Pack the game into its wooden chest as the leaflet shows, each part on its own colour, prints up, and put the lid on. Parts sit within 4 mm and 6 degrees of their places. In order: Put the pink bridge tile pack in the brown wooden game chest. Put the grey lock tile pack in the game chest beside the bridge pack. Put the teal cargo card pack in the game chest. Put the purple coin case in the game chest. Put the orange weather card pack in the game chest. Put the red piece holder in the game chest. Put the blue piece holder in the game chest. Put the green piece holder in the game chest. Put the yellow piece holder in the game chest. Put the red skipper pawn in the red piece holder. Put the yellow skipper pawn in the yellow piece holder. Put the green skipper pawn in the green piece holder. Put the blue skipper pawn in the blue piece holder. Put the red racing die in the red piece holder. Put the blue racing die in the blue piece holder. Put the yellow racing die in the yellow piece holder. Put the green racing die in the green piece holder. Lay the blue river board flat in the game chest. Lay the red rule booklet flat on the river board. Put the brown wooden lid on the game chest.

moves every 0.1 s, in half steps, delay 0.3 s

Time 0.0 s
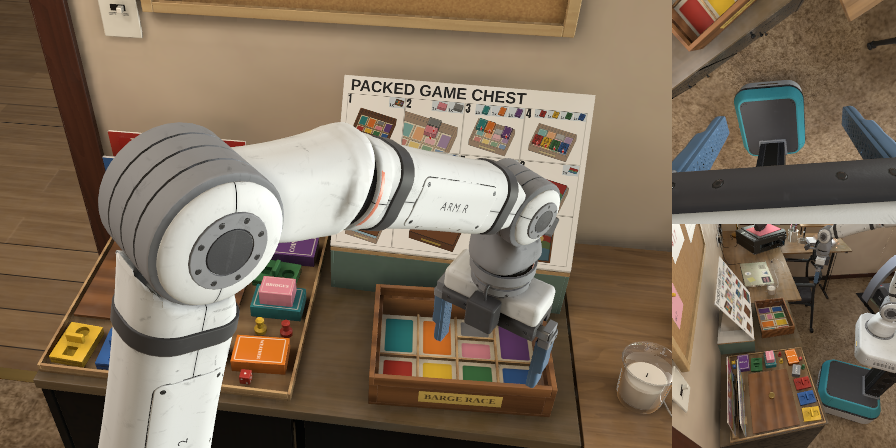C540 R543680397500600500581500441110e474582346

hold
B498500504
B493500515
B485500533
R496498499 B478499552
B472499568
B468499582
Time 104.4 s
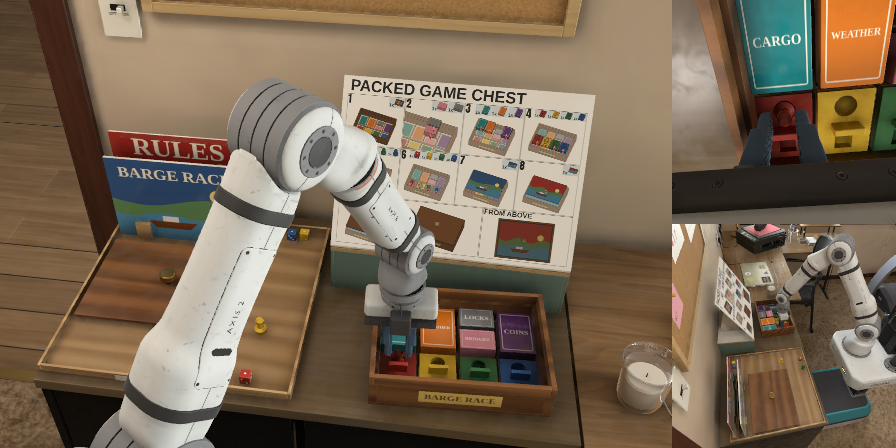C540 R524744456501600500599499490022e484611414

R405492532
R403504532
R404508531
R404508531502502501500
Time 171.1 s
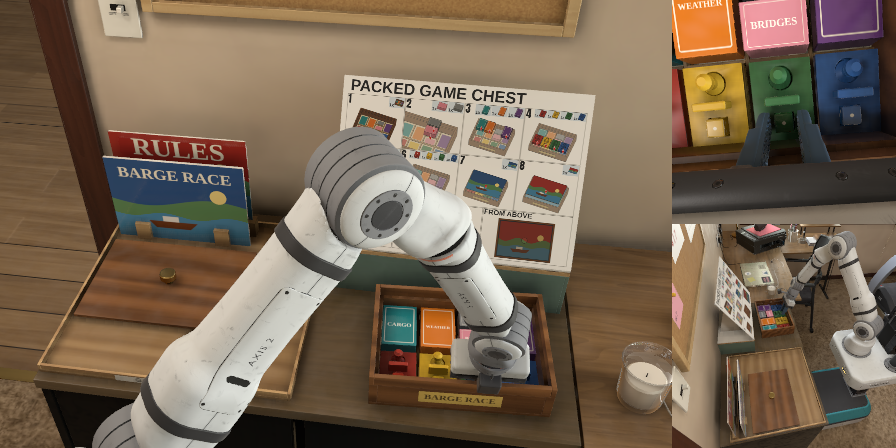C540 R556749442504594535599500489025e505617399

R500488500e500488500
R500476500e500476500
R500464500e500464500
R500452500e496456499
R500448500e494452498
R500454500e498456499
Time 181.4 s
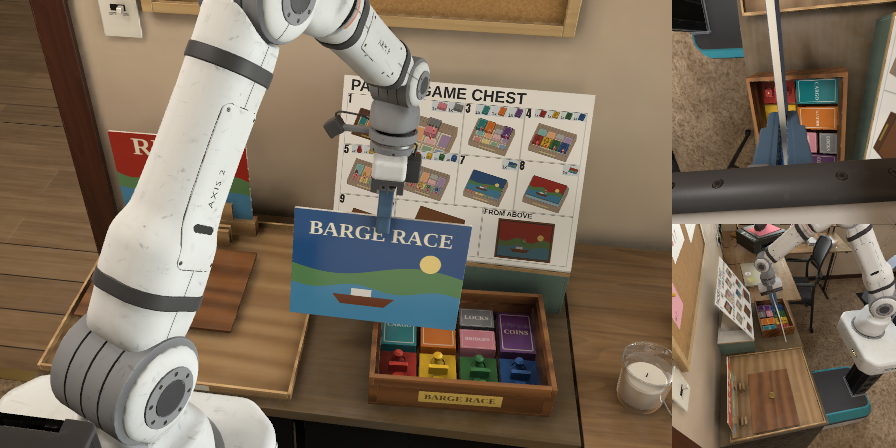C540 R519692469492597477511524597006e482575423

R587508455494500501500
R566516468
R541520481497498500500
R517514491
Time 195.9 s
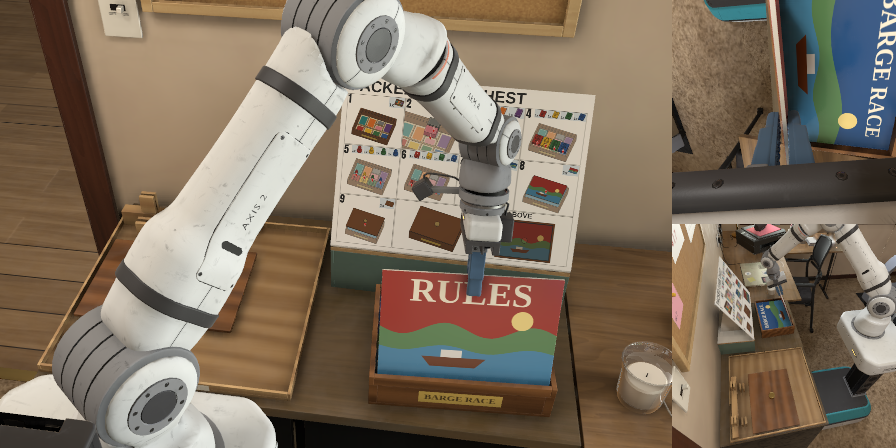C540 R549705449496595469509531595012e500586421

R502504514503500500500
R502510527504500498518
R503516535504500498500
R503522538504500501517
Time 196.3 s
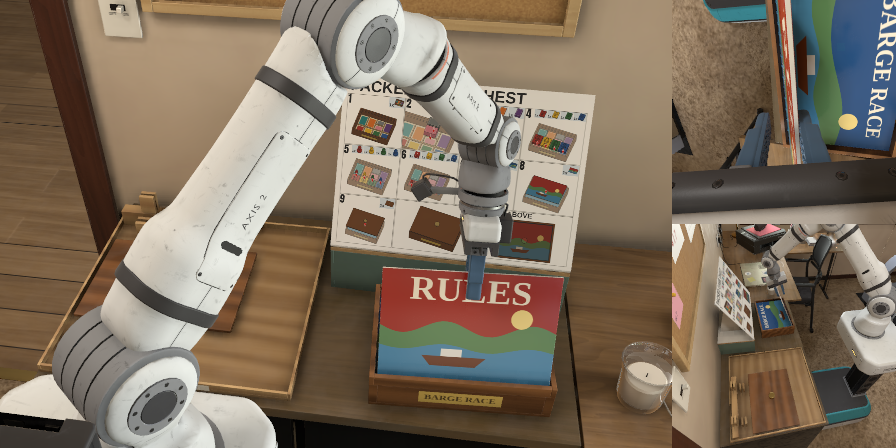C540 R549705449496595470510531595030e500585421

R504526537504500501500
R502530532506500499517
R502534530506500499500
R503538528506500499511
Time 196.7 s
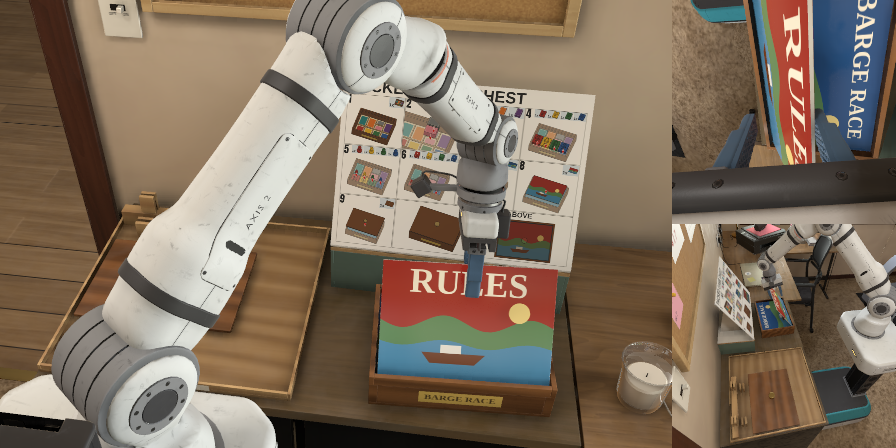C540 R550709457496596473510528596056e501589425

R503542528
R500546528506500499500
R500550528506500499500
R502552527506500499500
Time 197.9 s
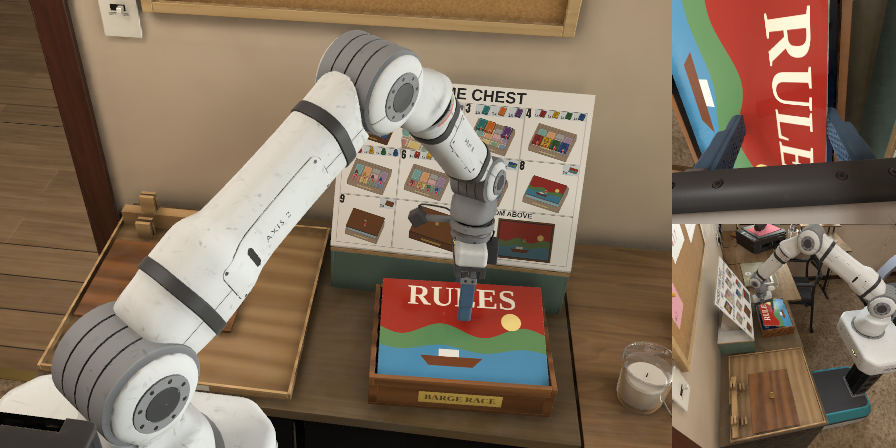C540 R551734471497598479510521597076e507609437

hold
R499500504
hold
hold
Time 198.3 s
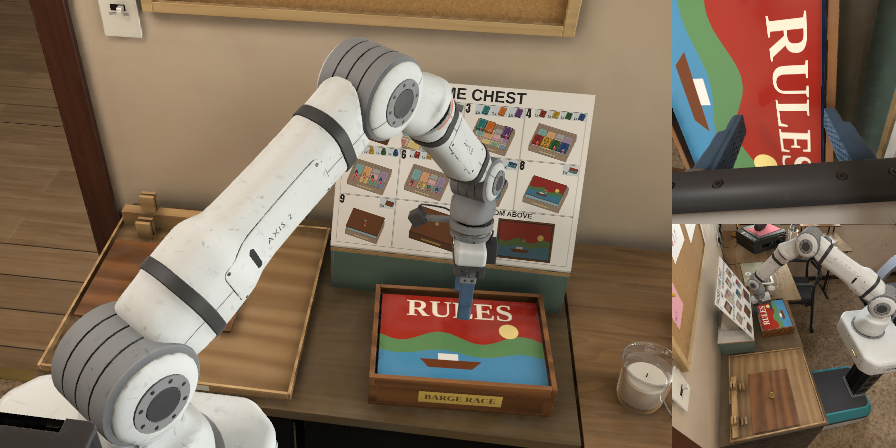C540 R551736474497598479510521597076e508612438

R487480507
R469464514503500500500
R437468519
R410486520503502500473
R396498525506502499500
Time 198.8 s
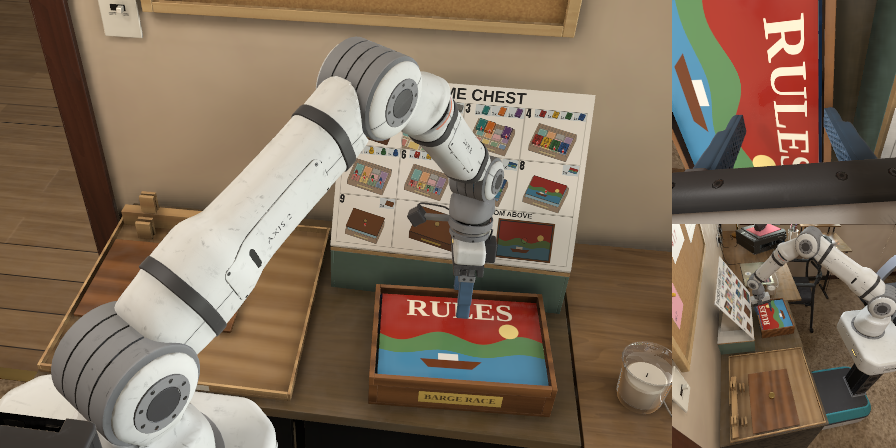C540 R550735475497598479510521597076e507611439

R394500523
R393502519504500501500
R393504519504502501500
R394504521506502499500
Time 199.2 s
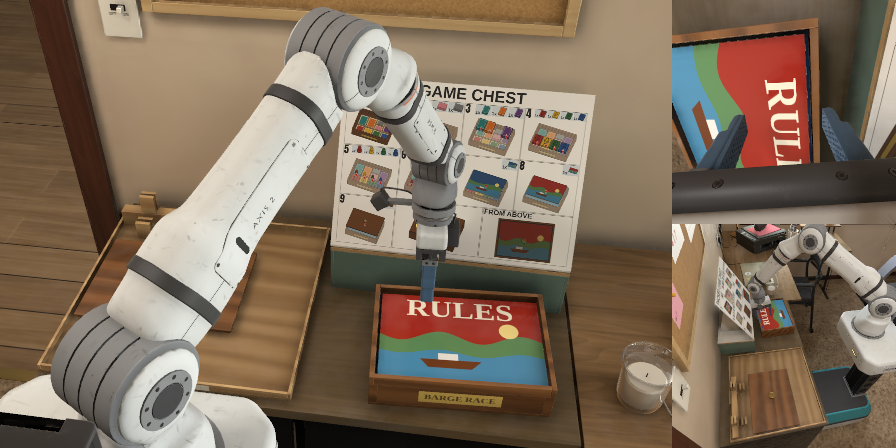C540 R534731480498598482511518598068e497603441

R394502523506502499500
R393502522504500501500
R394504521504500501500
R394504521504502501500
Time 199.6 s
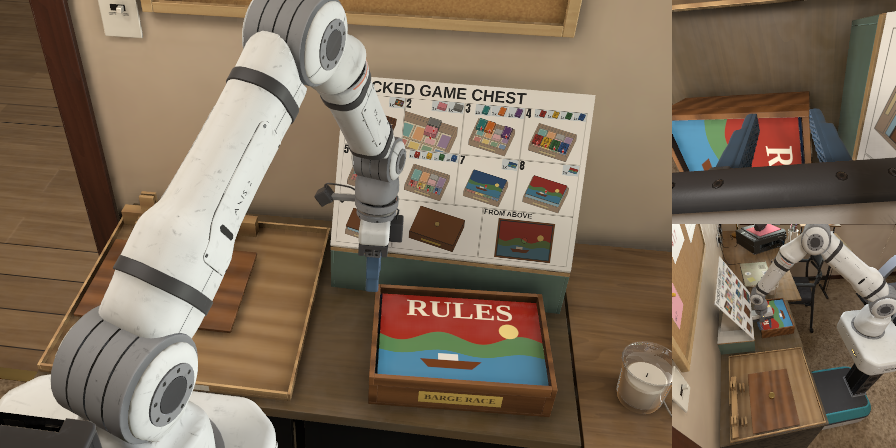C540 R511731484498599486512514598049e485598445

R394504521506502499500
R393502522506500499500
R394504521504500501500
R394502521506502502500
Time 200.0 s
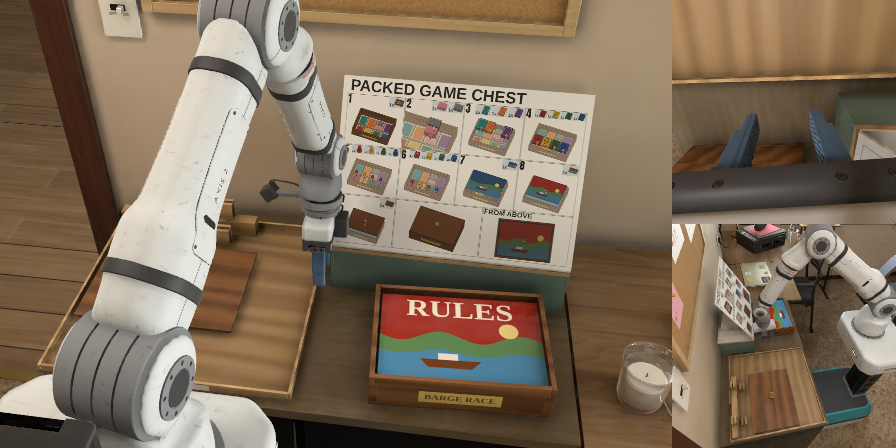C540 R489732489499599489513511599049e473595449

R394504521507502501500
R393502522
R394504521504502501500
R394504521504502501500
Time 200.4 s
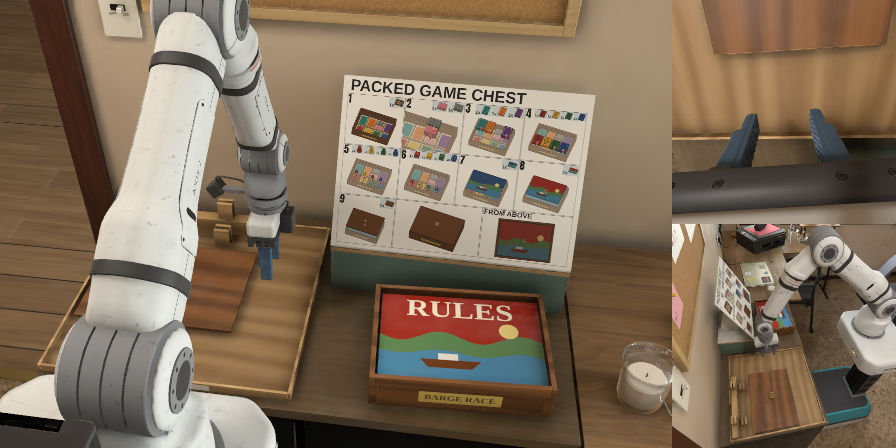C540 R467733494499600493513507599049e459594451

R394504521506502499500
R396506522506500499500
R400510520504500501500
R421518516504502501500
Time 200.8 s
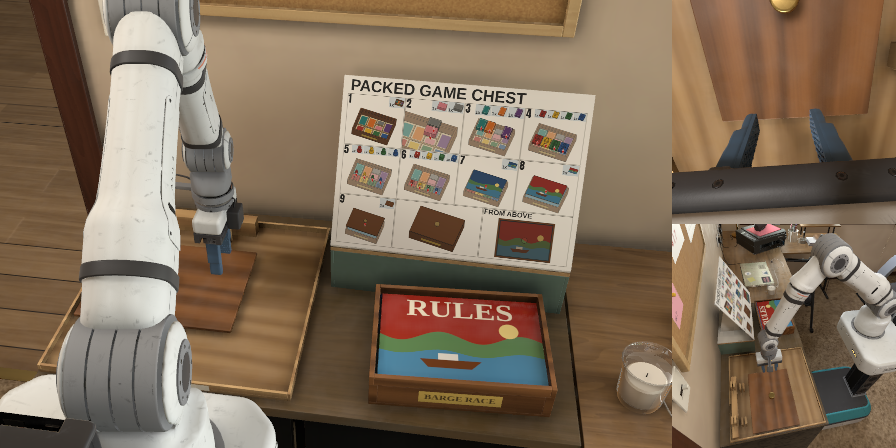C540 R445734499500600496515504599049e445595453

R444522512
R472518506
R492506501
hold
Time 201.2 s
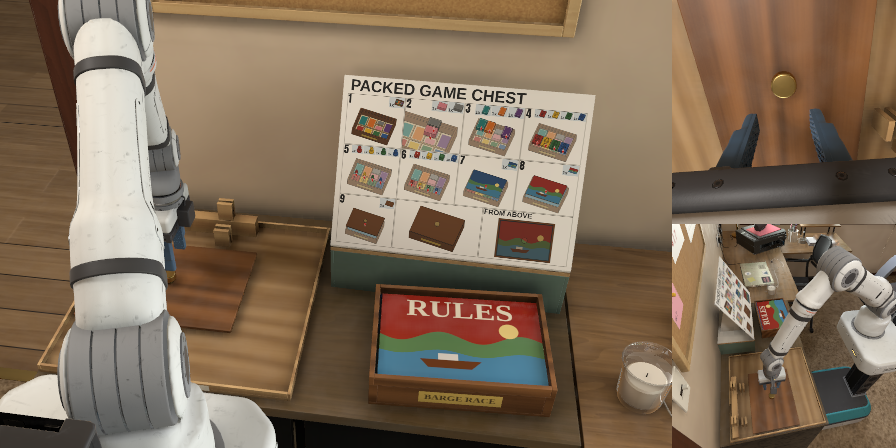C540 R424736504500600500516500599049e432599454

hold
R500522500
R501546498500498500500
R501556498
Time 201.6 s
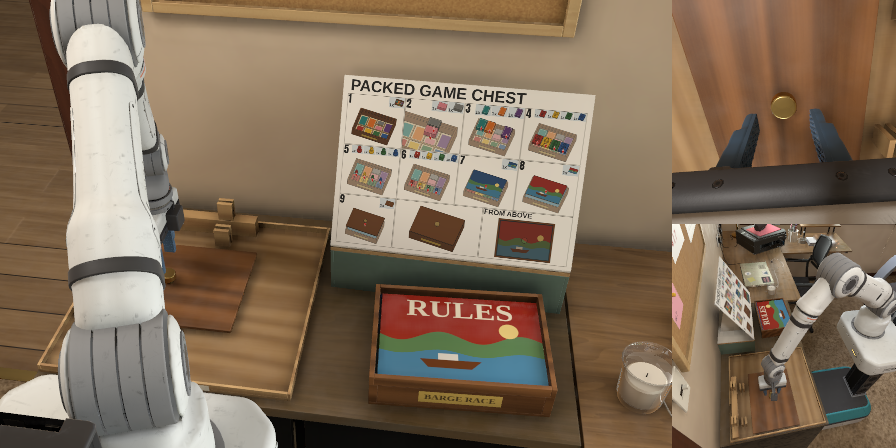C540 R421738505500600500516500599049e429601455

R500548500
R500530500
hold
hold
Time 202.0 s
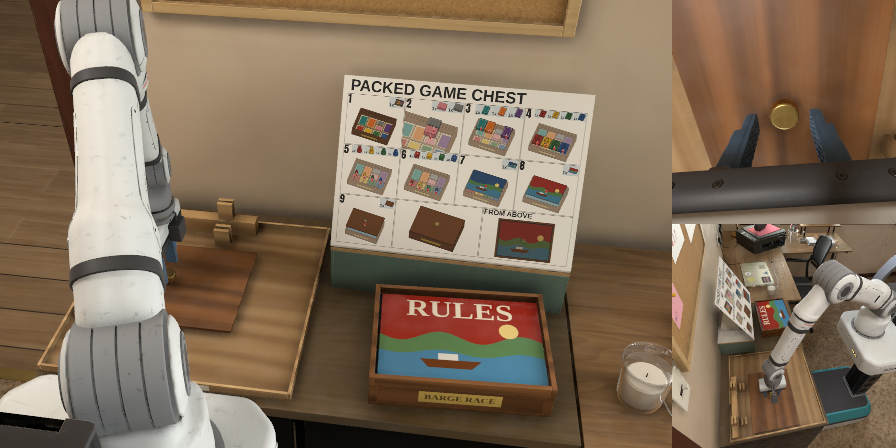C540 R421746505500600500515500599049e429606459

R500498500500500500460
R500500500500500500460
R500500500500500500460
R501500498500500500463
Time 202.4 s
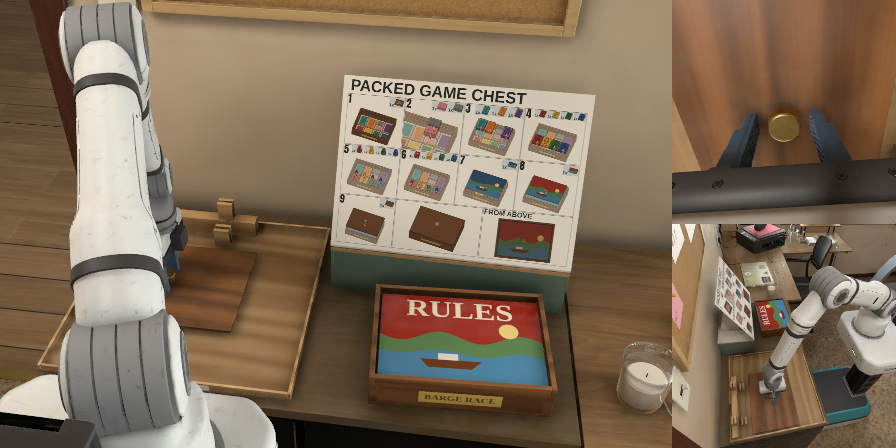C540 R421750505500600500515500599049e429609460

hold
hold
R500494500
R500472500
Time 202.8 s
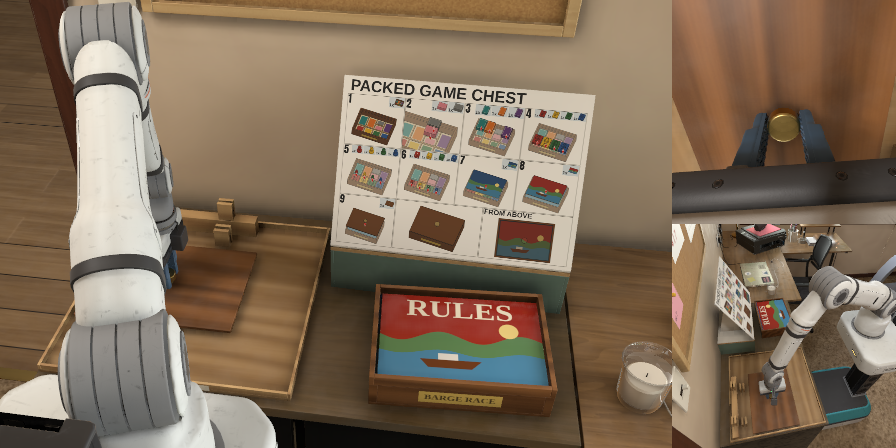C540 R421750505500600500515500599030e429609460

R500444500
R502414497
R509394492
R527394486
R550408473
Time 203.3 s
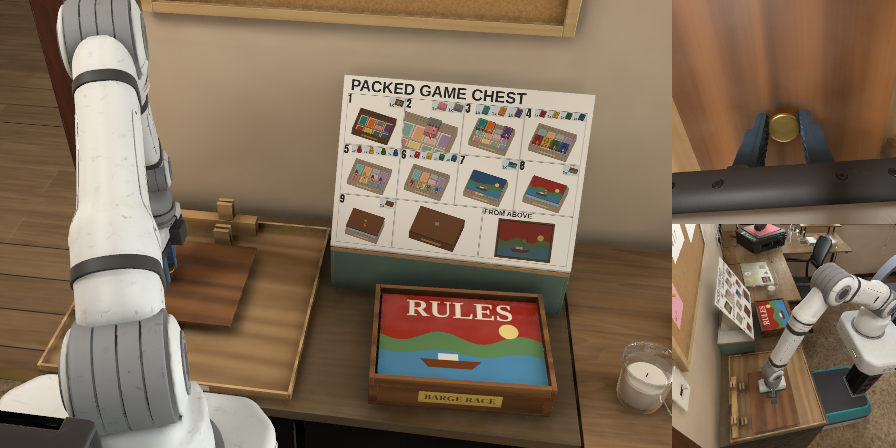C540 R421745505500600500515500599029e429605458

R574438459501498498500
R587466452
R595488445
R598498445
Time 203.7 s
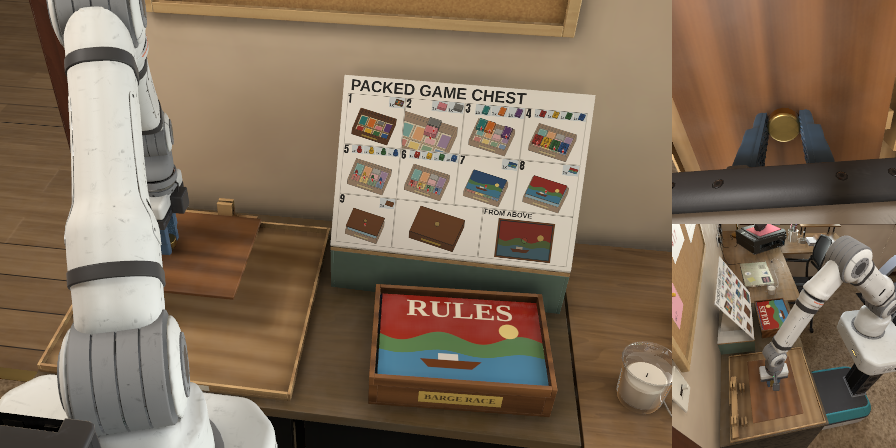C540 R426725501500600500515500599029e434590448

R598502445
R598502445501498498500
R598502445
R598502445
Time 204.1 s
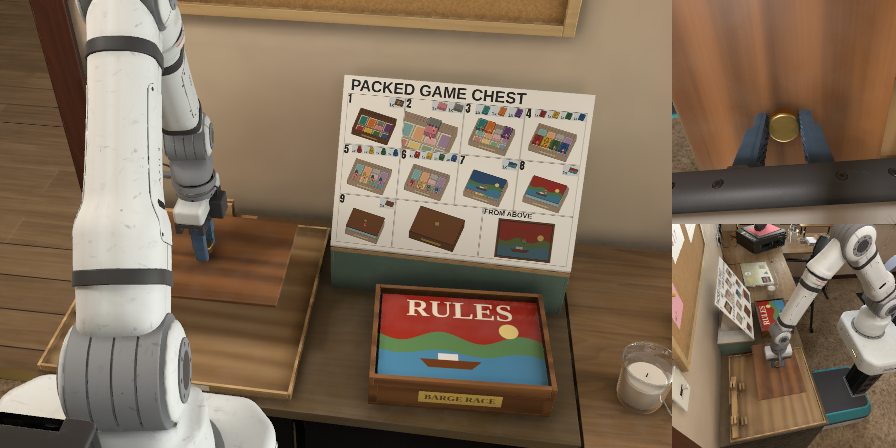C540 R445721490500600501514499599029e445582442

R600502449
R601502453
R605502458498498499500
R608502464
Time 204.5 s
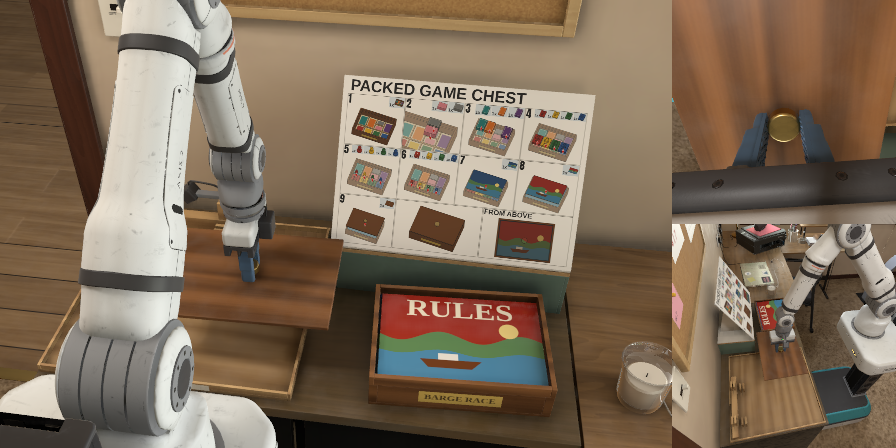C540 R466722478501600502513498599029e457579438

R609502472501500498500
R610504478501500498500
R611504483
R612504487
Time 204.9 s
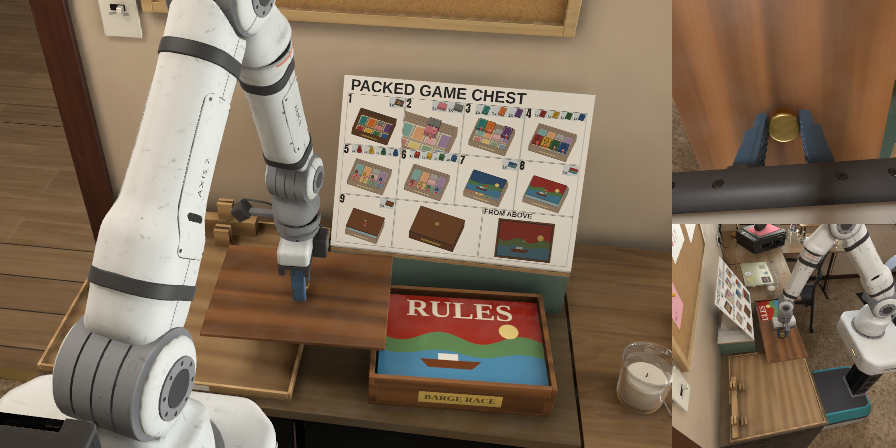C540 R487723469501600501512499599029e472579433

R613502490501498498500
R613502490
R614502491
R614504491500500497500
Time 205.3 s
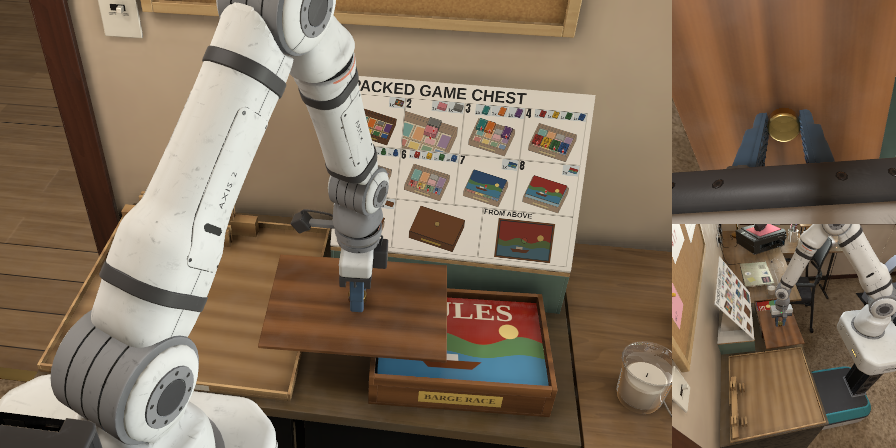C540 R510724464501600502511498599029e485582429

R609506492
R599510492501500498500
R573516495
R547520496501500498500
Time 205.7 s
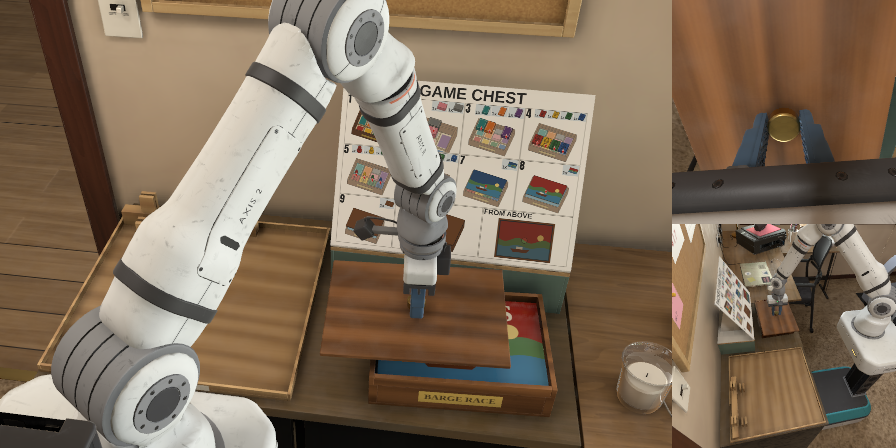C540 R534726462502600502510498599029e498587426

R521512499
hold
R502496501
hold
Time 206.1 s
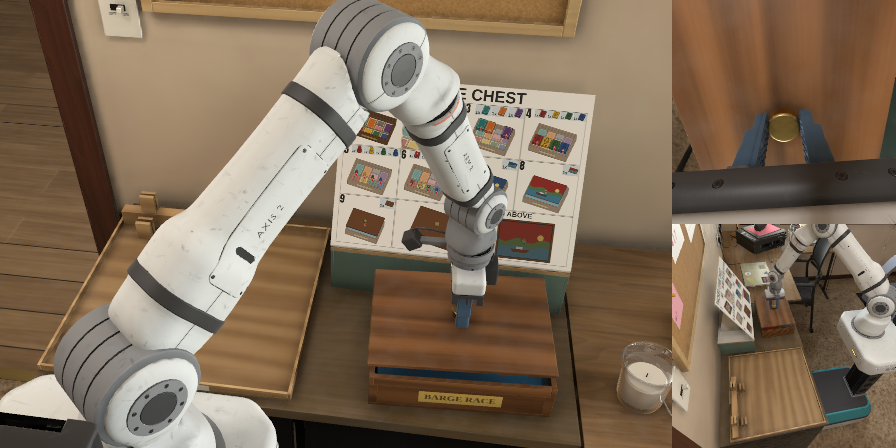C540 R549729460502600503510497599029e507594424

R500498500
R500504500500498500500
R499512502
R498516503
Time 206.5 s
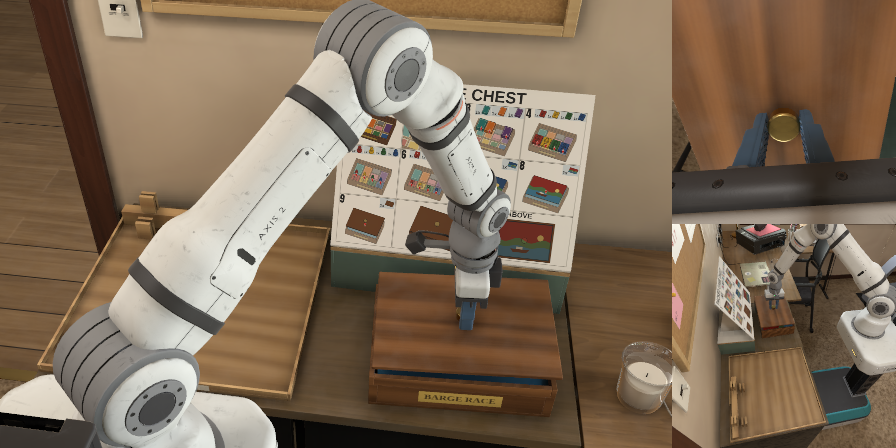C540 R550730460503600503510497599029e508595424

R496516502
R494508495
R491500493
R492500494499500502500
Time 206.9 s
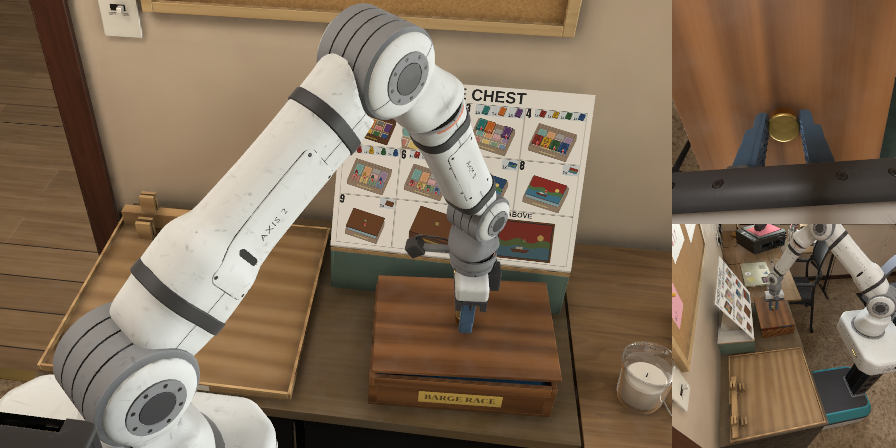C540 R550733460502600503509497600029e508597425

R498502499498500503500
R500506500495500503500
R500506500496500502500
hold
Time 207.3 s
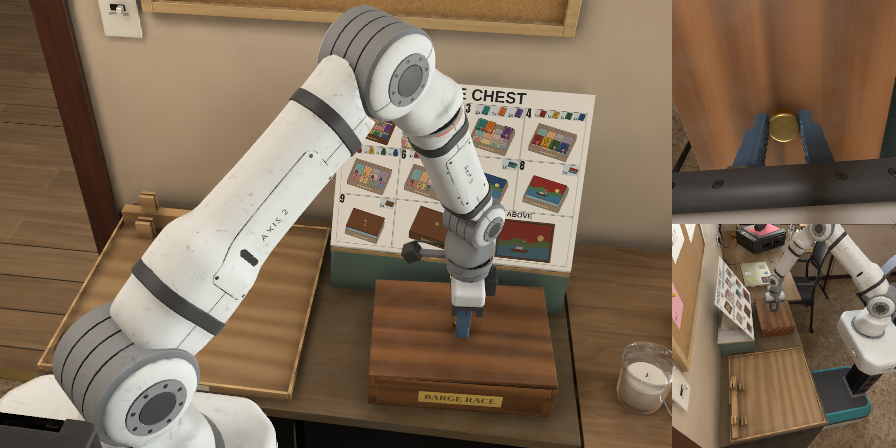C540 R549734460503600503509497600029e509597426

hold
R500502500500500500515
hold
hold
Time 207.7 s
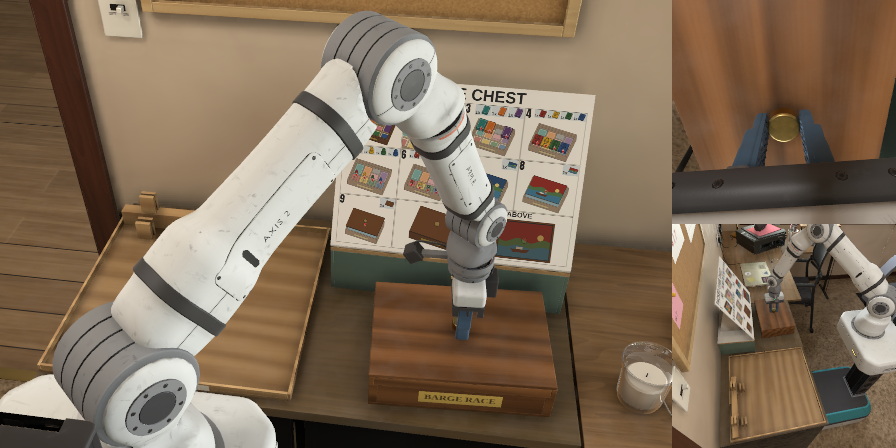C540 R549736460501600500509500600029e509599427

hold
hold
hold
R500494500
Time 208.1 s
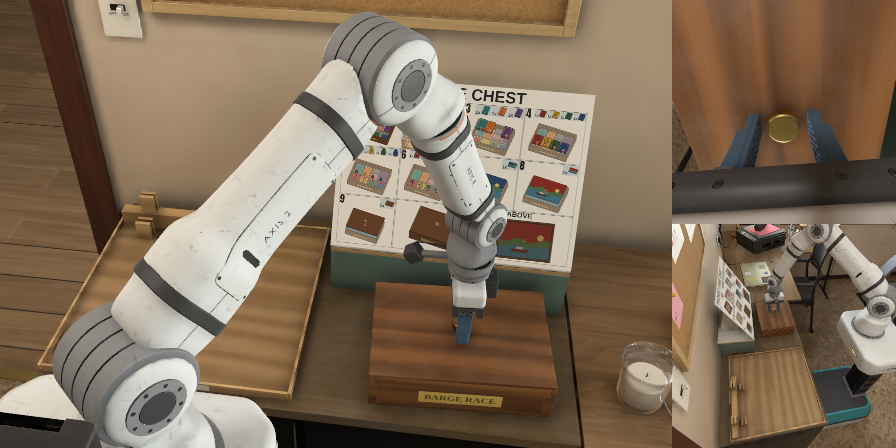C540 R549736460501600500509500600044e509599427

R500470500
R498440499
R498414493
R498400483
R497400465
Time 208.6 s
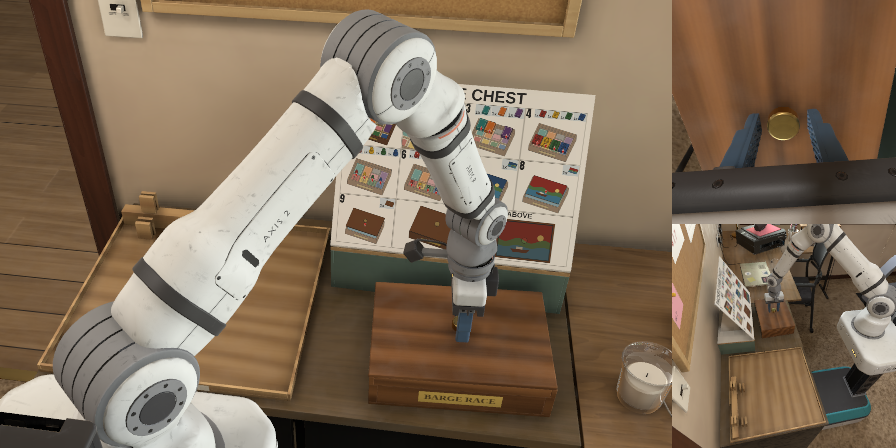C540 R549734460501600500509500600044e509598426

R496412448
R496432448
R496452456
R497476475
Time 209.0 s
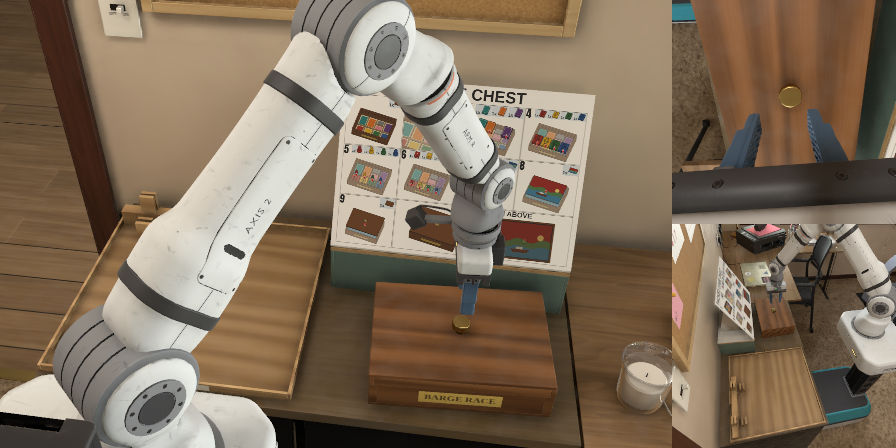C540 R549715456501600500510500600044e501584418

R499492492499500502500
hold
hold
hold
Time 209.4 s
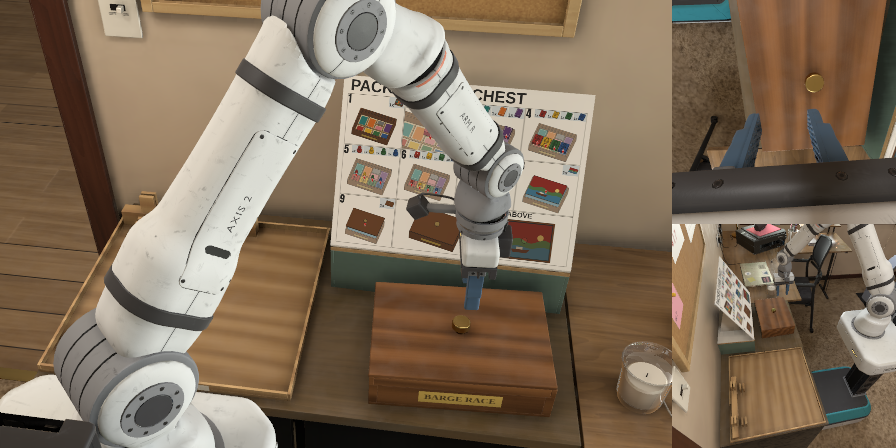C540 R548704447501600500509499600044e496576410

hold
R500500500
hold
hold
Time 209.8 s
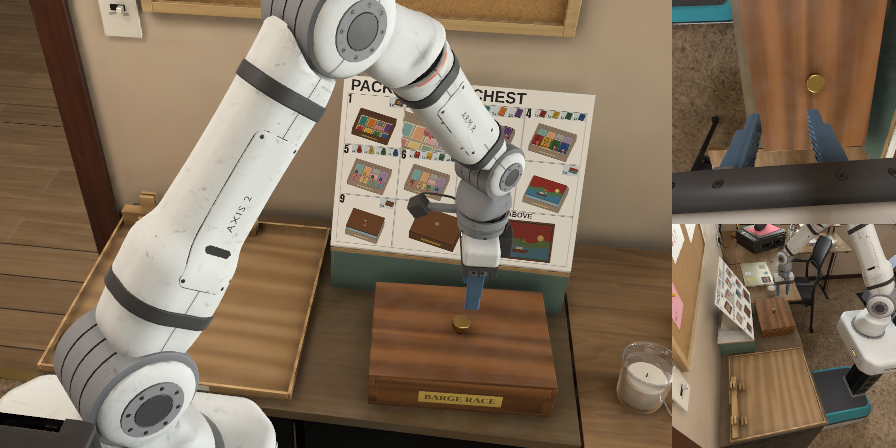C540 R548704447500600500509500600044e497576410

hold
hold
hold
hold
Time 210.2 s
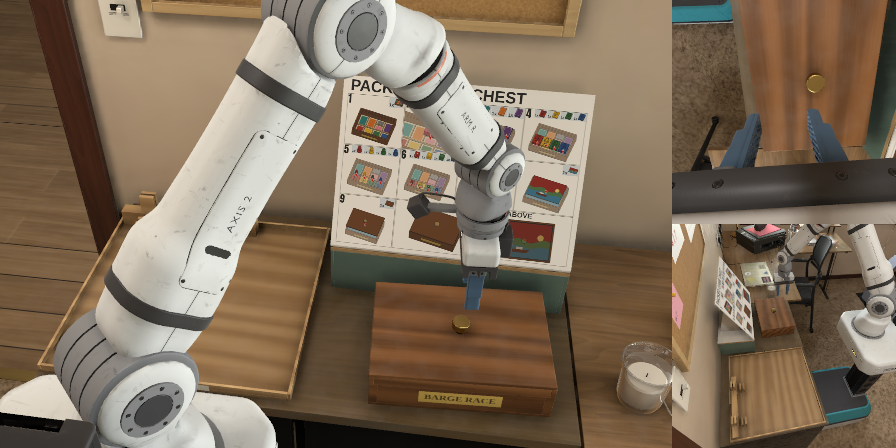C540 R548704447500600500509500600044e497576410

hold
hold
hold
hold
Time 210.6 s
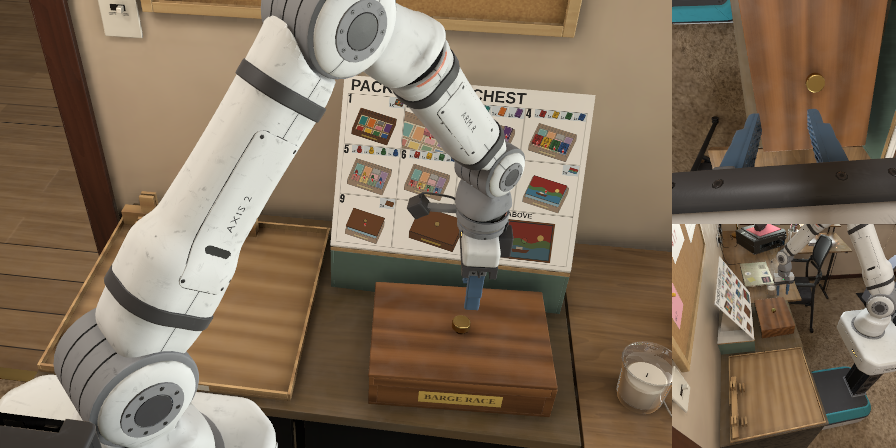C540 R548704447500600500509500600044e497576410

done
